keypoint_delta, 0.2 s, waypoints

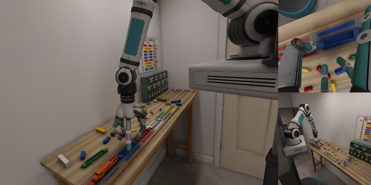R -69 318 546, -5 100 -3, -96 -4 26, 60, tips 0 -36 147, 111 -36 131, 24 33 147, -22 30 147, -113 -37 129. Base. Camera 370, -2 24 97, 100 9 0

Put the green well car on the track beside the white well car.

R445501472483498500528502506t500511500i502499498m493490500r507490500l499500500 B500500500
